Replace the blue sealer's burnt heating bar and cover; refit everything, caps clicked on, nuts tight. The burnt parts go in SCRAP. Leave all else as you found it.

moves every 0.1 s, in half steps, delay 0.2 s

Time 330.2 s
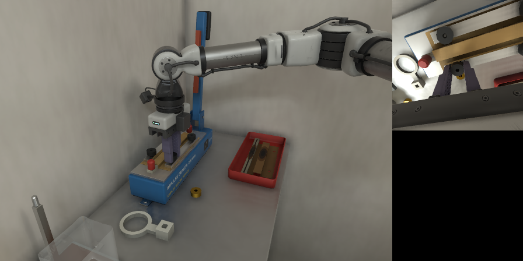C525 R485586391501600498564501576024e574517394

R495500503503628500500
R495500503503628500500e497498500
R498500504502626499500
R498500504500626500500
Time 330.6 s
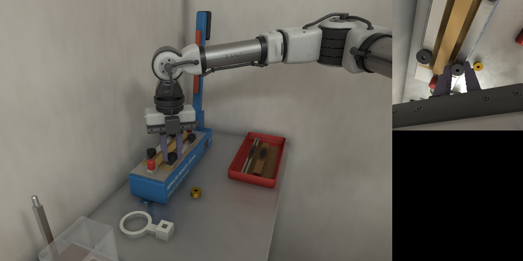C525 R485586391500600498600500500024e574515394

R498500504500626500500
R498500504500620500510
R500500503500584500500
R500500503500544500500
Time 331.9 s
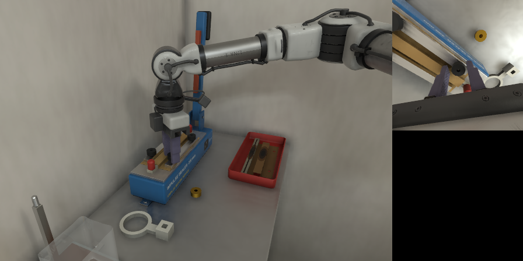C525 R485586392500600499566499425034e574514394

R500500500502374499500
R500500500502376499500
R500500500500374500500
R500500500500374500500
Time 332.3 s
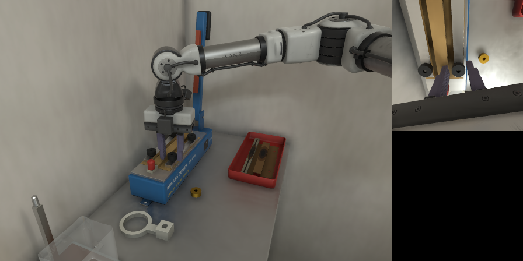C525 R485586392501600499600500502034e574515394

R498500501500374500500
R499500498500376500500
R499500498500376500500
R500500500500374500500e504514502
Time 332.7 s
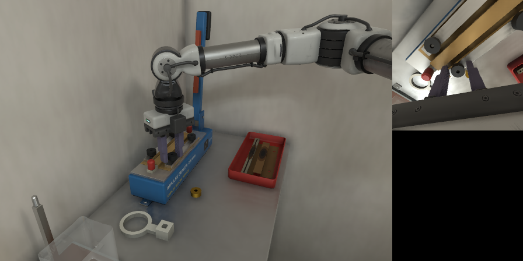C525 R485586392500600499563500578034e574516394

R500500500500374500500
R500500500500374500500
R500500500500374500500
R500500500500374500500
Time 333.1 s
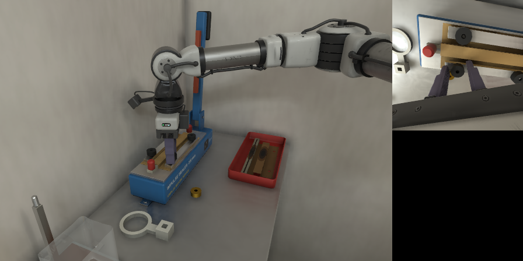C525 R485586392500600499481501598034e574518394

R500500500500376500500
R500500500500376500500
R500500500500374500500
R500500500500374500500
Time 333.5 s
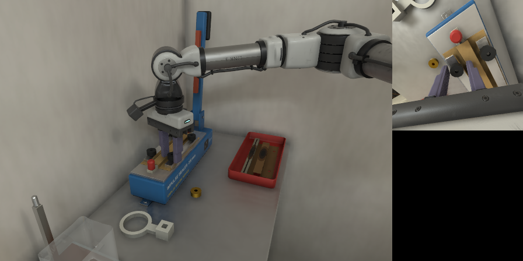C525 R485586392500600499413500549034e575519394

R500500500500374500500
R500500500500382500480e503510500
R500500500500418500500
hold
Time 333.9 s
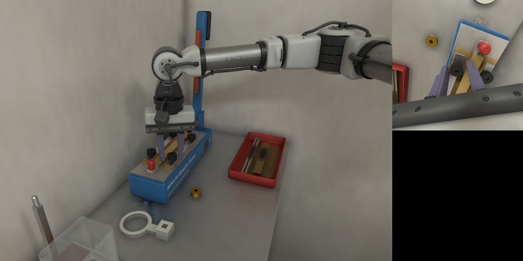C525 R485586392499600499406499466034e575520394

R500500500502534499500
R500500500500590500500
R499500498500620500500
R498500497500626500500
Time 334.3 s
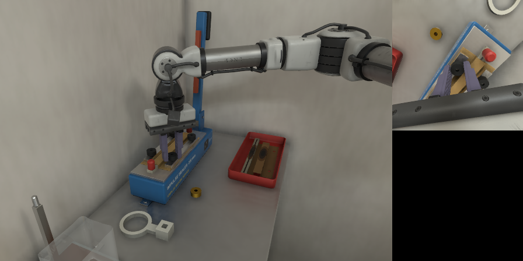C525 R485586392500600499403500477024e575520394

R498500497500626500500
R496500498498626501500
R496500498498626501500
R494500499501628502500e497500500
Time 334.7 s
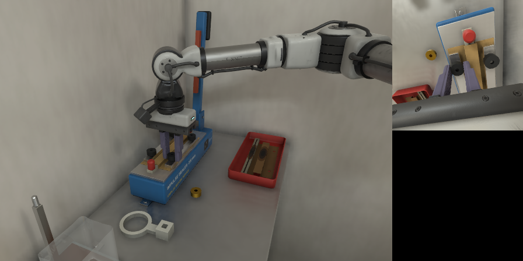C525 R485586392500600499419501559024e575519394

R494500499501628502500
R493500500501628502500
R493500500500626503500
R493500500501626502500
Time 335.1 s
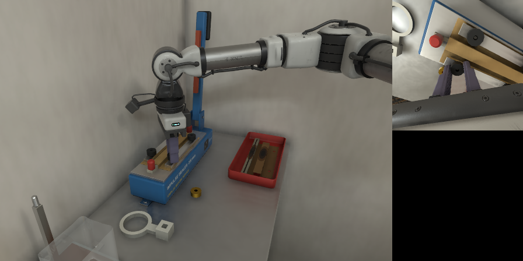C525 R486586391501600499494501600024e574518394

R492500503501628502500
R492500503501628502500
R494500505501628502500
R494500505501626502500
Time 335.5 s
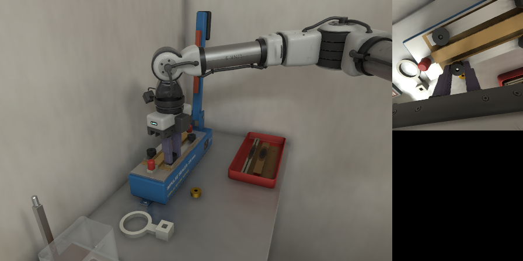C525 R485586391501600498572500569024e574517394

R494500505503628500500e500496500
R496500505503628500500
R496500505503628500500
R496500505503626500500
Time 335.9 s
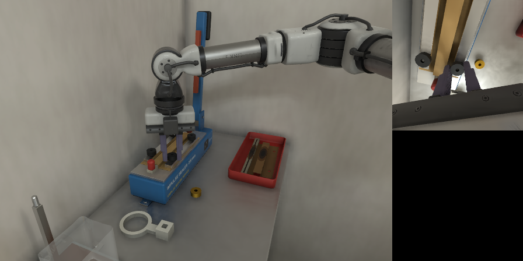C525 R485586391500600498599499489024e574516394

R498500504502628499500
R499500506502620499511
R501500504502584499500
R501500504502544499500
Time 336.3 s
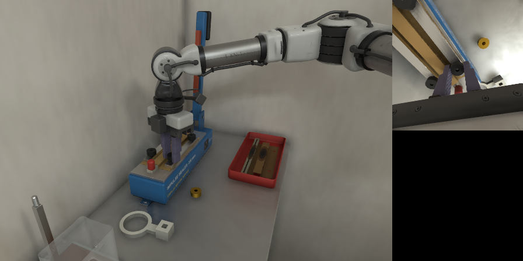C525 R485586391500600498557499418024e574514394

R500500503500518500500
hold
hold
hold
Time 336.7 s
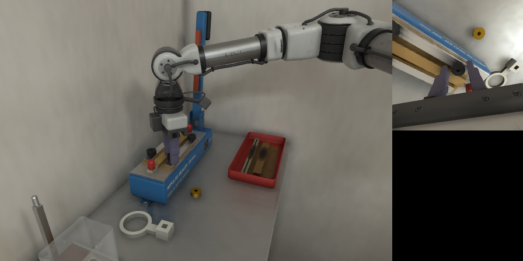C525 R485586392500600498539499408035e574513394

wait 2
R500500500502452499500
R500500500502404499500
R500500500500378500500
R500500500500378500500
